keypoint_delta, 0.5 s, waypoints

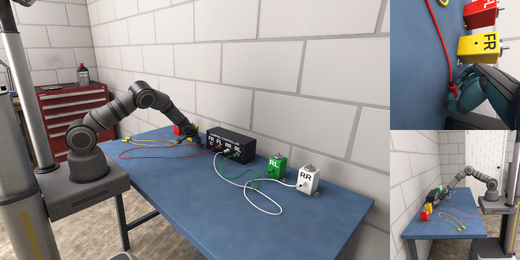R 25 523 1173, 55 84 2, -4 0 100, 12, tips 14 22 91, 14 57 92, 5 36 62. Base. Camera 526, -1 34 94, 100 2 0

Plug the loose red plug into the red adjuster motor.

R500502500500499507501499492t500505500i500495500m500501500 B500500500
